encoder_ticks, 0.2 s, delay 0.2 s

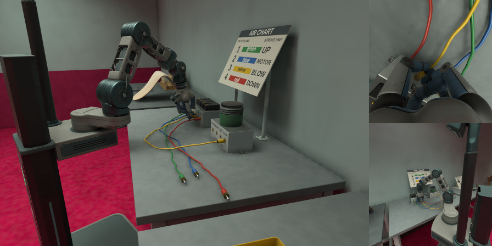R joints 63 -73 22 109 10 38 -60, 553 -122 49, 20 -10 -97, 45 89 0, 0, tips 0 -15 155, -16 0 128, 0 1 148, 23 0 96. Torso joints 582. Base. Camera -270 -1094 420, 60 74 -31, 77 -63 -1
2761,1217,2294,3292,2164,2485,1367,0,0,-15,155,-16,0,128,0,1,148,23,0,96,582,0,0,2048

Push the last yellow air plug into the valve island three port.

2754,1238,2310,3268,2162,2490,1356,0,0,7,139,-18,0,125,0,-10,142,23,0,98,582,0,0,2048
